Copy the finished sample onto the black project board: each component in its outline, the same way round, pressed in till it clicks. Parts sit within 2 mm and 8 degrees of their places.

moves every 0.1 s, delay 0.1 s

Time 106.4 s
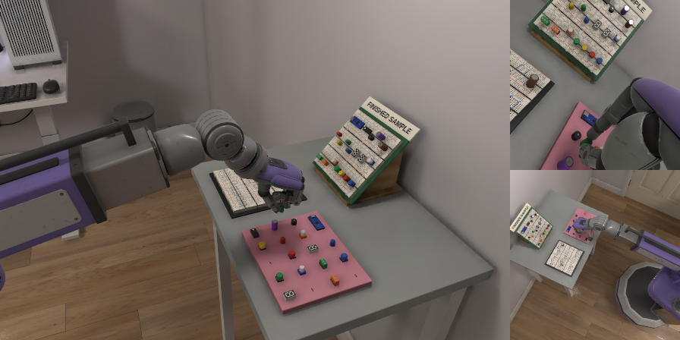C533 R514626411505600503593494536000t516538622i516560622m507533579r492529571l483531563e464581385

R483499555503500498500
R483499553
R485499549502499499500
R487499544502499498500
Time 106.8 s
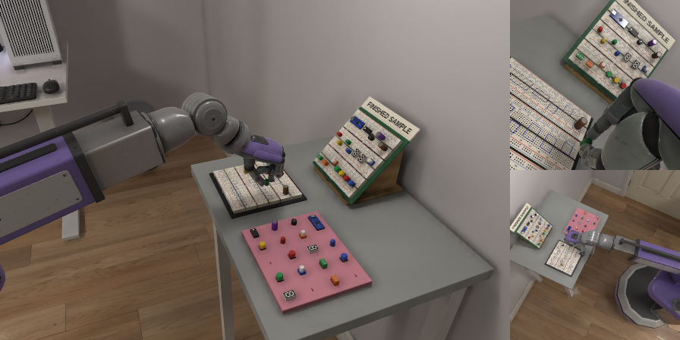C533 R507626434508600506593491536000t516538622i516560622m507533579r492529571l483531563e458582403

R489500536
R490502529
R492504523501500499500
R494506517
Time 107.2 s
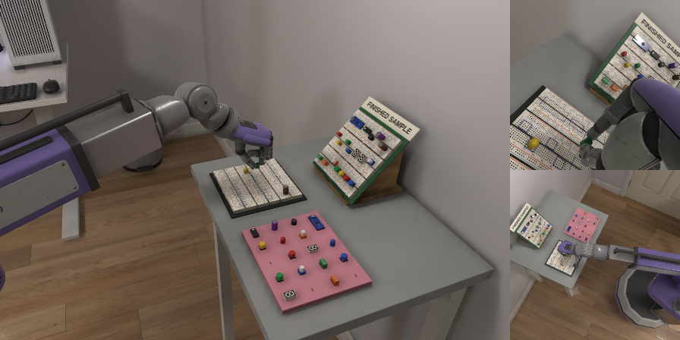C533 R502626449509599507593489536000t516538622i516560622m507533579r492529571l483531563e454583416

R496509510
R498512504501500500500
R499512500
R500510499
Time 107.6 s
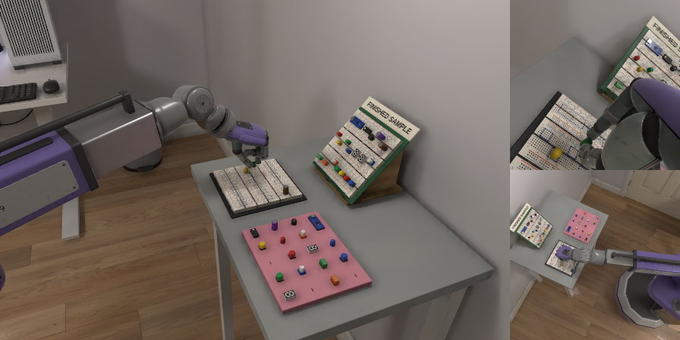C533 R500630455510599508593488536000t516538622i516560622m507533579r492529571l483531563e452586420

R500507499
hold
hold
hold
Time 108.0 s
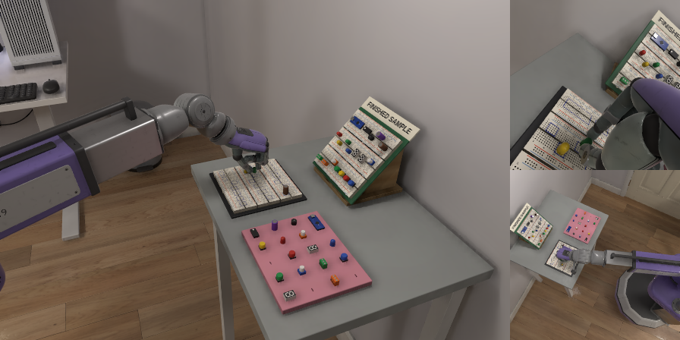C533 R500634455510599508593488536000t516538622i516560622m507533579r492529571l483531563e452589420

R500500499500505500500
R500502499500509500500
R500504499500508500500
R499504499
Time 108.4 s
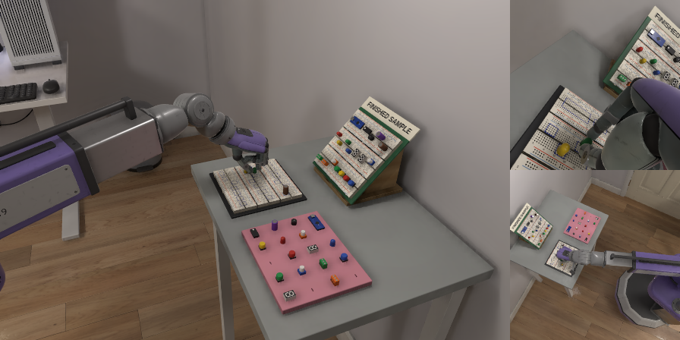C533 R500634455510599508595488530000t516538622i516560622m507533579r492529571l483531563e452589422

hold
hold
R500499499
hold
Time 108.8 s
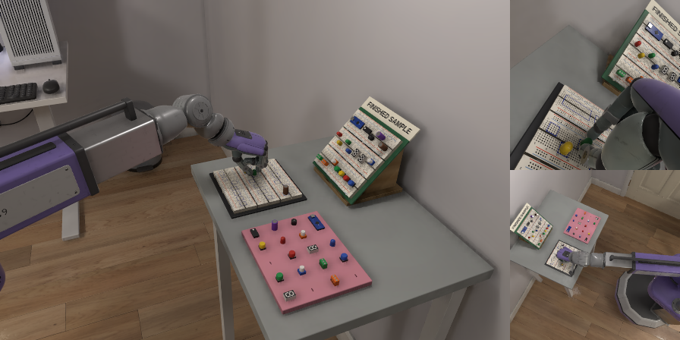C533 R500635455511599507595488527000t516538622i516560622m507533579r492529571l483531563e451590422

hold
R499500499t500508497i501494498
R499501499t500509497i501493499m500500497r500500497l501500498
R500502499i501492498m500499496r500499496l501500497
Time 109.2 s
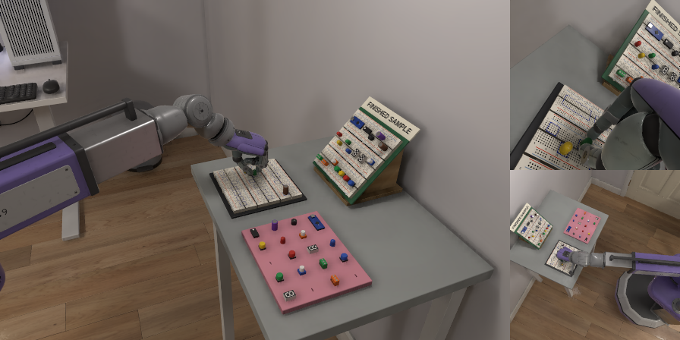C533 R500635455511599507595488527000t515539621i516560622m507533579r492529571l483531563e451590422

R500501499m500499496r500499496l501500497
Rt501508497m500499496r500499496l501500497
Rm500499496r500500496
hold
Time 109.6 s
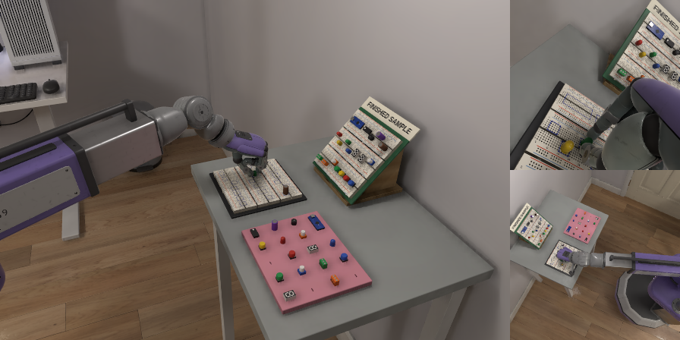C533 R500636455511599507595488527000t515540621i516560622m507533574r492528567l483531559e451591422

Rm500500497r499500497l500500499
hold
Rt501504499i501496499m500500499r500500499
Rt500499500i500499500m500500501r500500501
Ri500501500l501500501
Rt500499500r500500501
Rt500499500i500501500m500500501
Rt500498500i500501500
Rt500494500i499505501m500500501l500500501
Rt500487501i499508501m500501503r500500503l500499504
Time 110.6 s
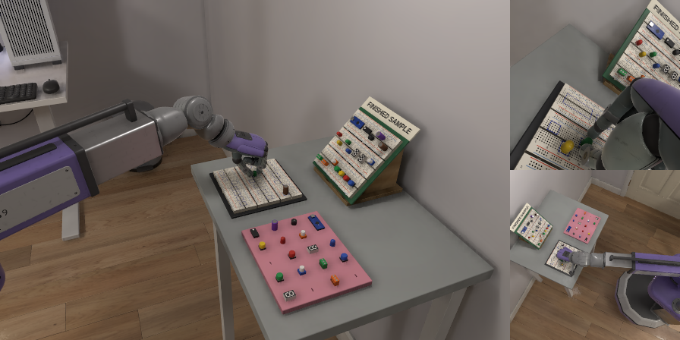C533 R500636455511599507595488527000t515538621i516562622m507532572r492528566l483530558e451591422

Rt500485501m500502511r499502506l500501508
Rt500485500i500503500r499502506
Rt500488501m500502506r499502506
Rt500491501m500501503
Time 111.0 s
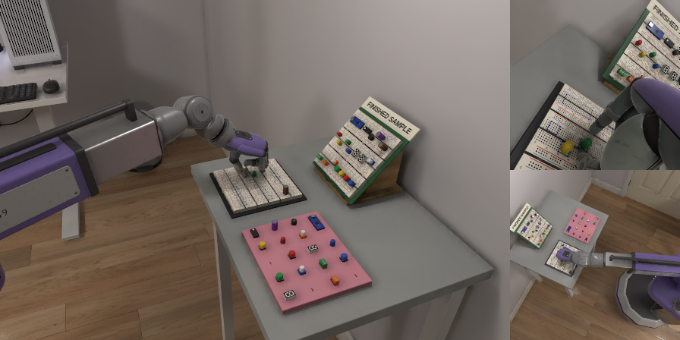C533 R501636455511599507595488527011t515526621i515569623m507534582r492530573l483531565e451591422

Rm500501503r500501503l500501502
Rm500501503r500501503l500501502
Rm500501503l500501502
Rt499496502l500501504
R499496499
R499489499t499497502
